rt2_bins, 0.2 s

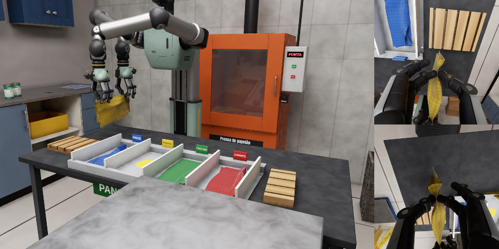R 465 41 228, 0 0 -100, -20 98 0, 0, tips 0 -10 144, 23 38 153, 0 8 144, -23 38 153. L 640 76 228, 0 0 -100, 20 -98 0, 0, tips 0 11 143, 23 -22 148, 0 -6 144, -23 -25 150. Base. Camera 1484 1253 460, -77 -59 -25, -61 79 1

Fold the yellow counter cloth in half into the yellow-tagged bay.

0 127 126 128 128 128 128 255 128 128 128 128 125 127 128 128 128 128 125 127 127 126 128 129 128 128 255 128 128 128 128 129 127 128 128 128 128 129 127 131 136 128
